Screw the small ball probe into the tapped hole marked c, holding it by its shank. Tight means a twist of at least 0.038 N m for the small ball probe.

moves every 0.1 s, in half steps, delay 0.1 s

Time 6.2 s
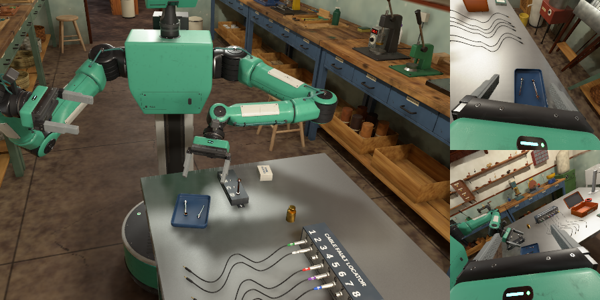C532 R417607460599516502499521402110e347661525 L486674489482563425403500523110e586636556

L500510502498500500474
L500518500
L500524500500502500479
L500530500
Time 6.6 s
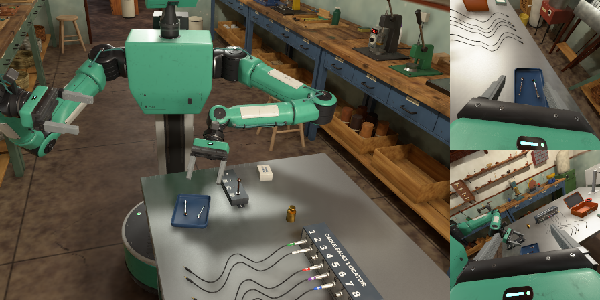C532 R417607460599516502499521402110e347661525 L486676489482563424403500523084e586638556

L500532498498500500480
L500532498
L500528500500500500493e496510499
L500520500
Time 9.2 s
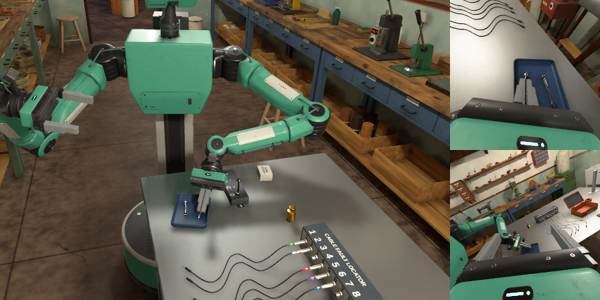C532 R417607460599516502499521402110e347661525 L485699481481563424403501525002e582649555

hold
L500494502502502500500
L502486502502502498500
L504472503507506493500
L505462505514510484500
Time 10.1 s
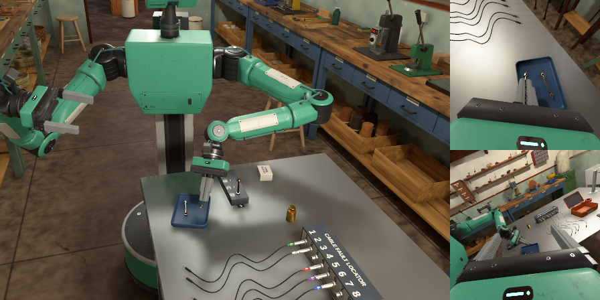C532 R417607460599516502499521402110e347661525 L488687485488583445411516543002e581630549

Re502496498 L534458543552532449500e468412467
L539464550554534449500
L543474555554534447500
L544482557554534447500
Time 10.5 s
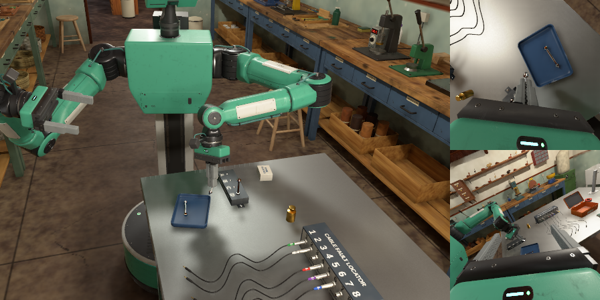C532 R417607460599516502499521402110e347660525 L495680493508596475429523566002e576617544

L542492557552534447500
L541500554552534449500e439462463
L538510548549532450500e428442464
L535516541543528456500e420432466
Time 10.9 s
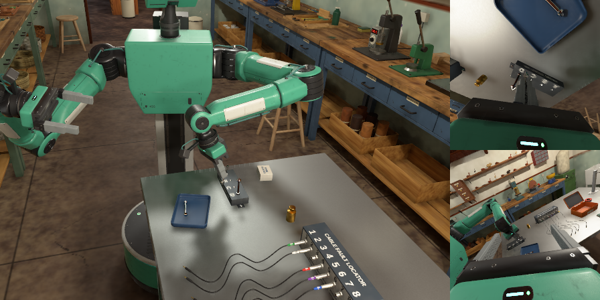C532 R417607460599516502499521402110e347660525 L504679504541591505456515589002e567609538

L529520534534522462500e427450471
L522522527526516473500e449482479
L518522519517510482500
L514518512509506491500
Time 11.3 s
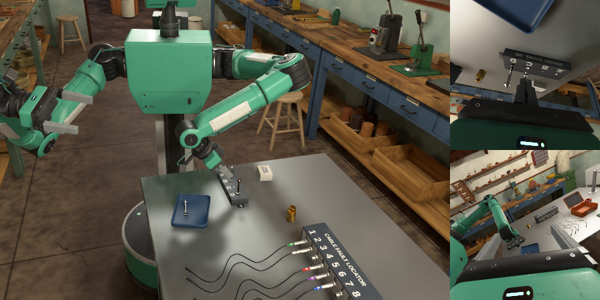C532 R417607460599516502499521402110e347661525 L509684510564575517473501596002e552599531

L511514508
L507508507
L503504505
hold
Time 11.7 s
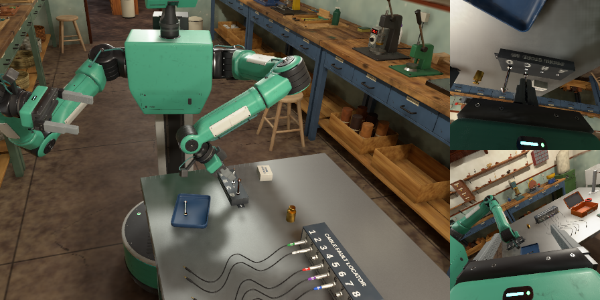C532 R417607460599516502499521402110e347660525 L511686511565574517474500597002e552601531

hold
L500498502
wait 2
L502500502
L504502503500502500500
L504506501
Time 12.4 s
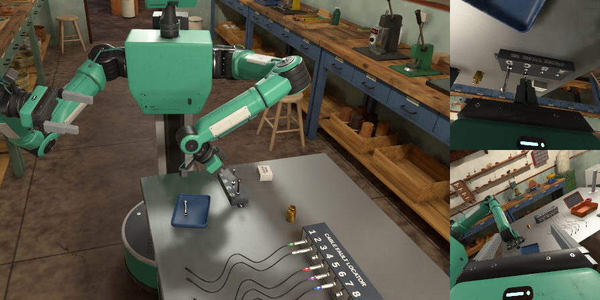C532 R417607460599516502499521402110e347660525 L511687511565574517474500597002e552601531

L504508501500502500500
L502508500
L502506502
L502504502
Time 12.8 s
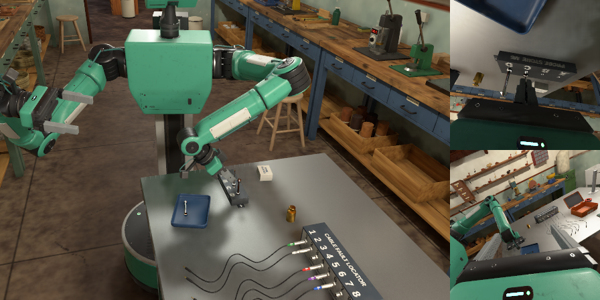C532 R417607460599516502499521402110e347660525 L511689511565574517475500597002e552602531

L502502502500504500500
L499502504500516500500
L499502504500530500500
L499502504500546500500
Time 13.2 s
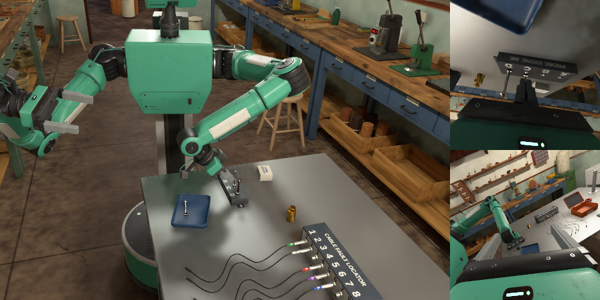C532 R417607460599516502499521402110e347660525 L511689511566574514480500598002e552602531

L499502504500556500500
L499502504500562500500
L501502506502562500500
L501502506502562500500e516476514
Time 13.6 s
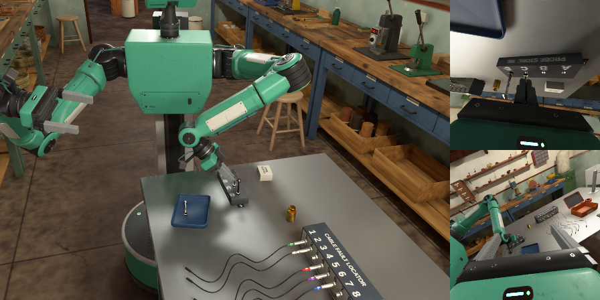C532 R417607460599516502499521402110e347661525 L511689511567573488517500599002e553599532

L501502504502562500500
L501502504502562500500
L501502504502562500500e551500527
L501502504502564502500e579532540
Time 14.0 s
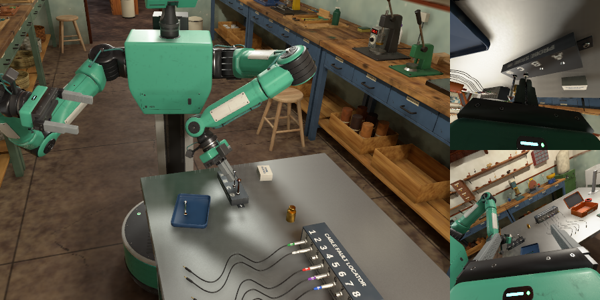C532 R417607460599516502499521402110e347661525 L512689512553573458562500578002e560594537

L501502504502562500500e591542545
L501502504502552500500e580536546
L501500504500540500500e563530541
L501500504500524500500
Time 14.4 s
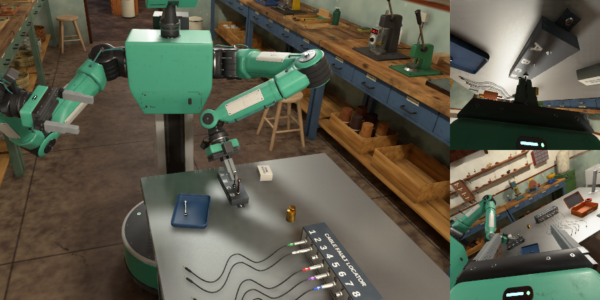C532 R417607460599517502499521402110e347660525 L512689512532574441588500547002e575601546

hold
L499496504
L499490504
hold
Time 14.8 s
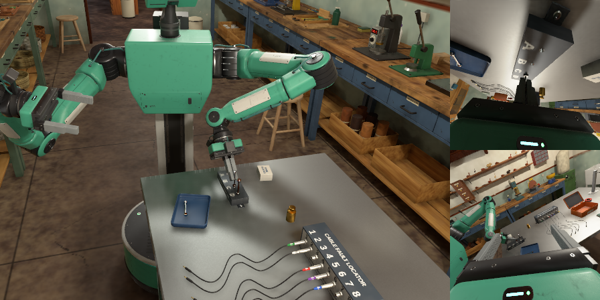C532 R417607460599516502499521402110e347660525 L512689512528574439591500541002e577601548

hold
hold
hold
L500494502
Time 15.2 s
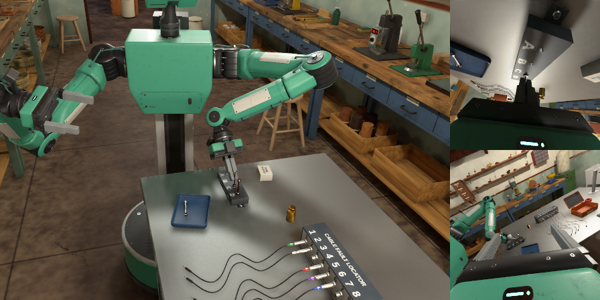C532 R417607460599516502499521402110e347660525 L512689512527575439591500541002e577601548

L500498502498500500512
hold
hold
hold
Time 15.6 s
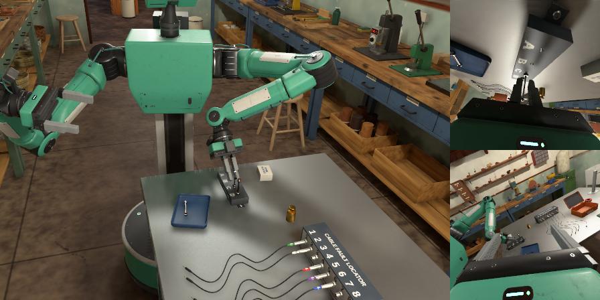C532 R417607460599516502499521402110e347660525 L512689512528574439591500541014e577601548

L500500502502496500500
L500500502509478505500
L500498500517456510500
L498500500523432520500
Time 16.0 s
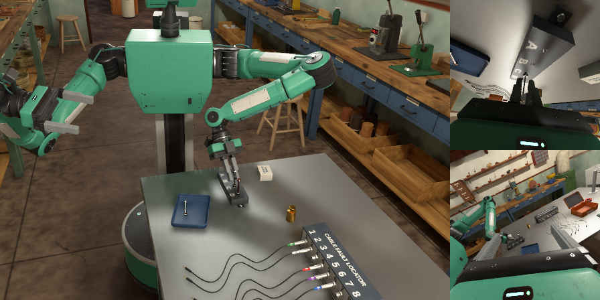C532 R417607460599517502499521402110e347660525 L512689512534579448584500555014e576602546

L498500500527416526500
L500500498524410532500
L502500498519408537500
L504502501512408540500e531526523
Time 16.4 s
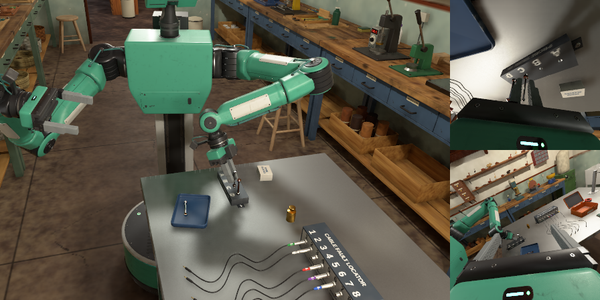C532 R417607460599516502499521402110e347660525 L512689511538591482543500590014e575605545

L504502503506410541500
L504502503500410540500
L506502503494410542500
L506504503484410540500
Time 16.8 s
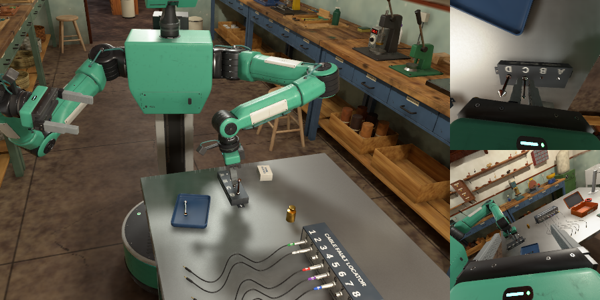C532 R417607460599516502499521402110e347660525 L512690511514599503478500597014e583611551

L503506505479410535500e553524564
L501506506475408533500
L501504506472408528500
L499504506477408517500
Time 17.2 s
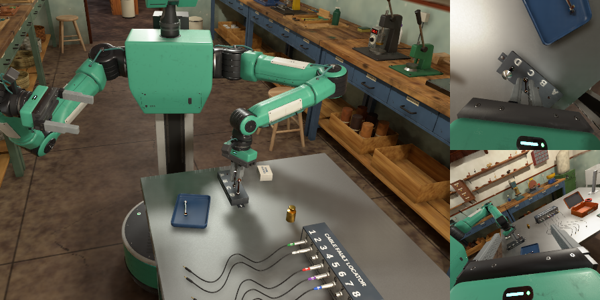C532 R417607460599516502499521402110e347660525 L513691512491599488422501563014e594616565

L495500505485410508500e495506493
L494500501493408503500
L494498501498408500500
L496498501500408500500
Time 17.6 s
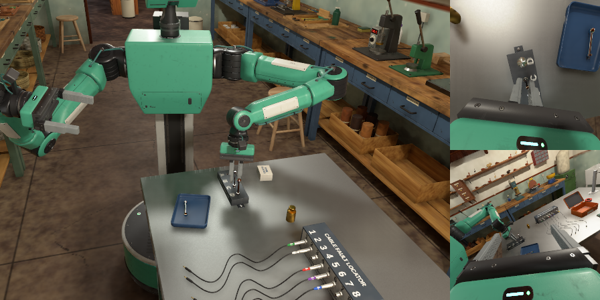C532 R417607460599517502499521402110e347660525 L512692512502597474400500494014e594620565

L496498501500408500500e463504450
L498498502500408500500
L496498499500406500500
L496498499500408500500
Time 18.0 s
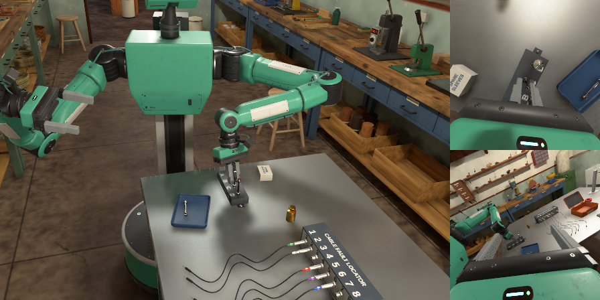C532 R417607460599517502499521402110e347661525 L512692512518597481426500433014e587621556

L498500500500408500500e467506463
L498498498498408500500
L498498498498410500500
L500500500500422502500
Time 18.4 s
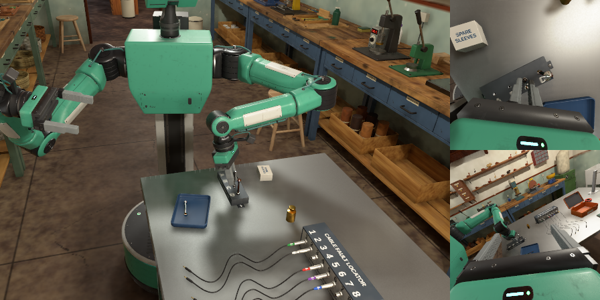C532 R417607460599516502499521402110e347660525 L511692511526596495482500402014e582623549

L500498500500440502486
L502498502500466500500
L500498502
L500498502498498500500
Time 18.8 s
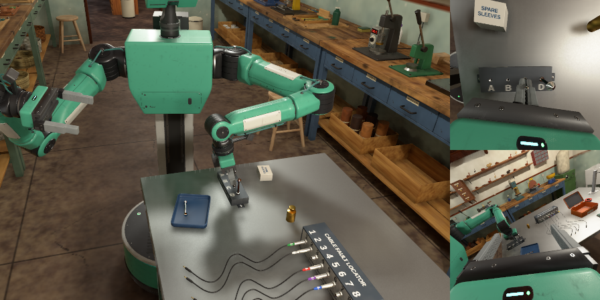C532 R417607460599516502499521402110e347660525 L511692511526596503510501401002e581625548

hold
hold
L500498502498530500500
L499500504498560500500e509486507
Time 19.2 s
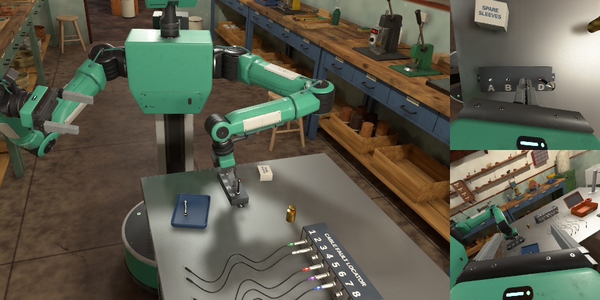C532 R417607460599516502499521402110e347660525 L511692511526596503509501400002e581625548

L501500504498590500500
L501500506500608500500
L503500507500616498500
L503500507500618498500e535490541
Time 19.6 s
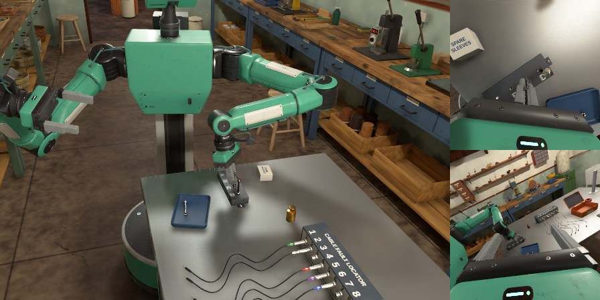C532 R417607460599516502499521402110e347660525 L511692512520597483437500423002e586622554

L503500505500620498500
L505498505500620498500e541486554
L506498503500618498500
L506498503500618498500
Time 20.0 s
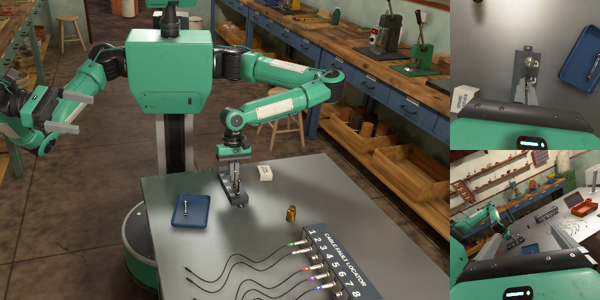C532 R417607460599517502499521402110e347660525 L512692512504597474401500487002e593620562

L506498501500614498500
L504498501500610498500e518492531
L504498499500608498500
L504498499500608498500
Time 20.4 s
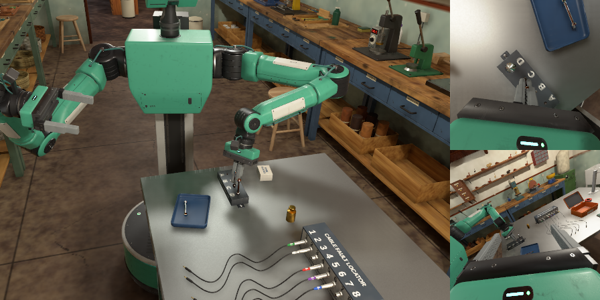C532 R417607460599517502499521402110e347660525 L513692512483597480423500564002e599619572

L504498499498608498500
L503498496498610498500e487498478
L503498496499602496500
L502498498498580498500
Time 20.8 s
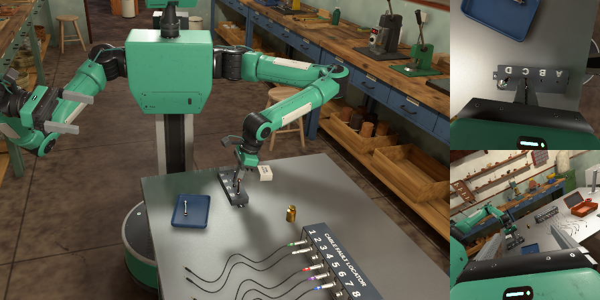C532 R417607460599517502499521402110e347660525 L513692512474596498491499600002e598619572

L502498498498552498510
L502498500498524498508
hold
hold
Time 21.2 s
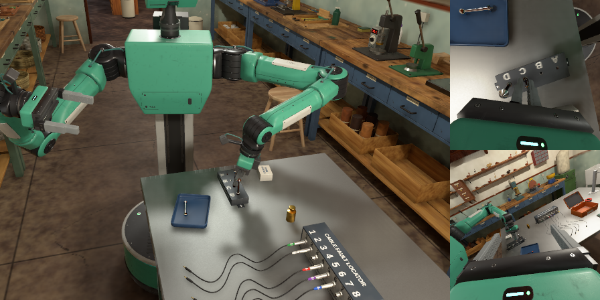C532 R417607460599517502499521402110e347660525 L513692511475597506522500597010e596619568

L500498502500484500500
L500498502500458500500
L499498504500428500500e508494515
L499498506500406500500
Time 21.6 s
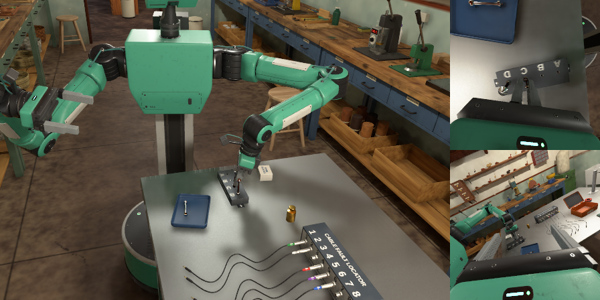C532 R417607460599516502499521402110e347660525 L514692511475597501503500600010e597619569

L497498508500394502500
L497498508500388502500
L497500506500386500500e497496492
L495500503500386500500
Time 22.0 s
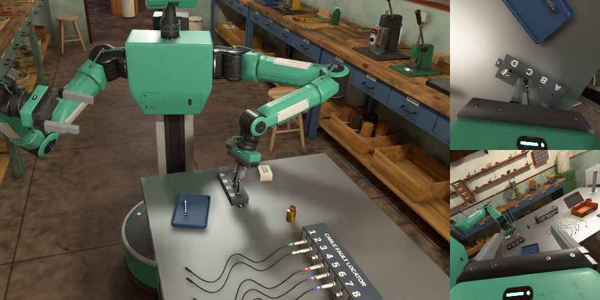C532 R417607460599517502499521402110e347660525 L513692512483597481426500567010e599619572

L493498503500388500500
L495500503500386502500e470508455
L496498501498384500500
L494498501498380500500e460506440
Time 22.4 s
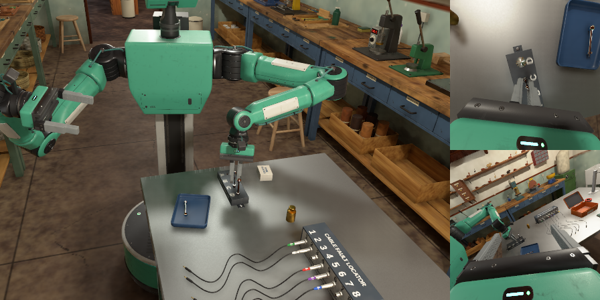C532 R417607460599517502499521402110e347661525 L512692513500597475400500502010e596619567

L494498501500382502500
L496500499500382502500e455510445
L496498499500382500500
L496498497500382500500e460508454
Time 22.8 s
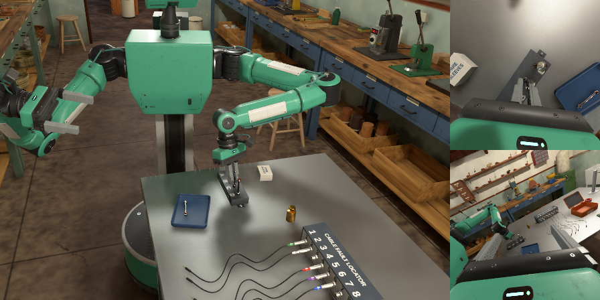C532 R417607460599517502499521402110e347661525 L511692512519597482432500426010e588621556

L498498498500386500500
L500498498500404500500
L500500500500430500490
L500498500500462500500
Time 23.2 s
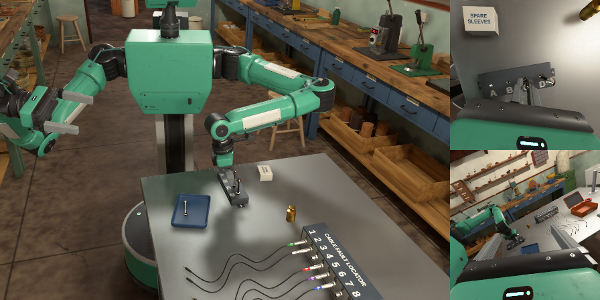C532 R417607460599516502499521402110e347660525 L511692511527596502505500400007e581624548

L500498502
hold
hold
hold
L500498502498528500500
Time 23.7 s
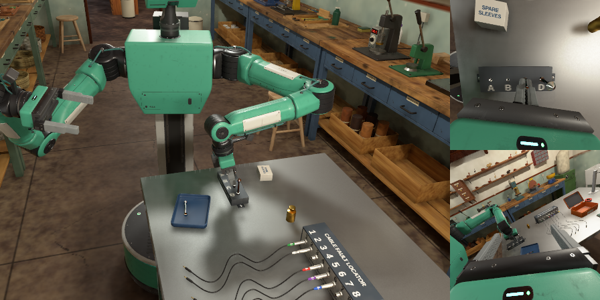C532 R417607460599516502499521402110e347660525 L511692511526596504511501401002e580624548

L499498504498560500500e507492507
L501498506500590500500
L501498506500608500500e525484526
L503498507500618500500
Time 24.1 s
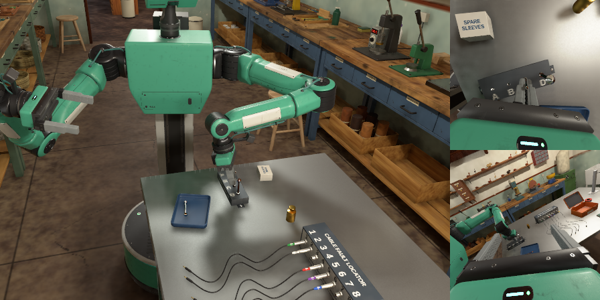C532 R417607460599516502499521402110e347660525 L511692512525596493474500404002e582623550

L503498505500618500500
L503498505500618498500e540488548
L505498505500618498500
L506498503500618498500
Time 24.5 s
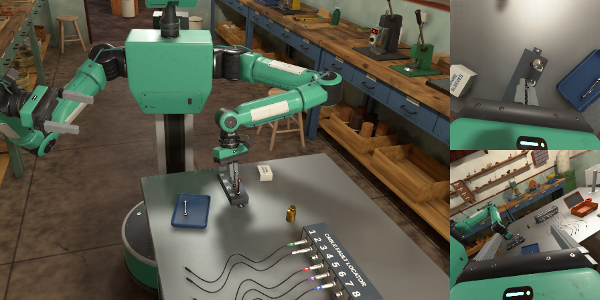C532 R417607460599516502499521402110e347660525 L512692512511597477410500456002e590620559

L506498503500618498500e533496551
L504498501500614498500
L504498501500610498500e520490531
L504498499498608498500
